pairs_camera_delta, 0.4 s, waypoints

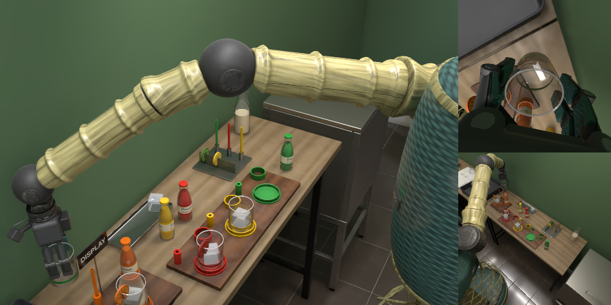R -403 254 1310, 6 81 59, -31 -55 78, 69. Base. Camera 1946, 0 -82 -57

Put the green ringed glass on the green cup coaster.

position x=+8 y=-106 z=-64 rotation rx=+0.0 ry=+0.2 rz=-0.2 grip=-10 | base forward=+0 left=+0 turn_left=+0.0
